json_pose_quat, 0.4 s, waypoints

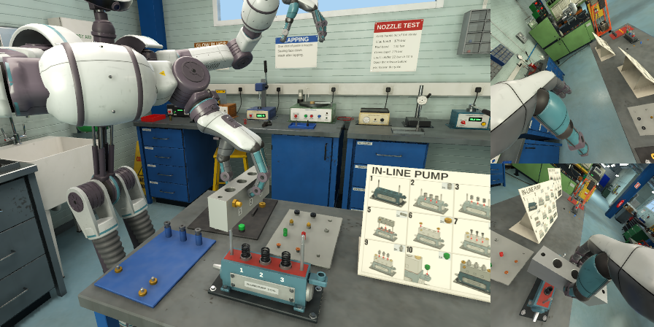R 637 -257 287, 0 0 -100, 99 -11 0, 38, tips 22 29 153, 33 87 155, 9 87 154. L 637 370 636, -1 0 -100, -96 -27 1, 119, tips 21 14 152, 30 -130 154, 6 -130 154. Base. Camera 873 -817 540, -36 88 -32, 93 37 -3
{"right": {"position": [0.637, -0.257, 0.287], "rotation": [0.001, -0.745, -0.667, 0.000], "gripper": 0.038, "thumb": [0.022, 0.029, 0.153], "index": [0.033, 0.087, 0.155], "middle": [0.009, 0.087, 0.154]}, "left": {"position": [0.637, 0.370, 0.636], "rotation": [0.002, 0.798, -0.603, -0.005], "gripper": 0.119, "thumb": [0.021, 0.014, 0.152], "index": [0.030, -0.130, 0.154], "middle": [0.006, -0.130, 0.154]}, "base": [0.000, 0.000, 0.000]}

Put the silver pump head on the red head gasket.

{"right": {"position": [0.650, -0.256, 0.287], "rotation": [-0.004, -0.835, -0.550, 0.004], "gripper": 0.023, "thumb": [0.024, 0.054, 0.146], "index": [0.033, 0.074, 0.152], "middle": [0.008, 0.074, 0.150]}, "left": {"position": [0.635, 0.370, 0.638], "rotation": [0.002, 0.798, -0.603, -0.003]}}
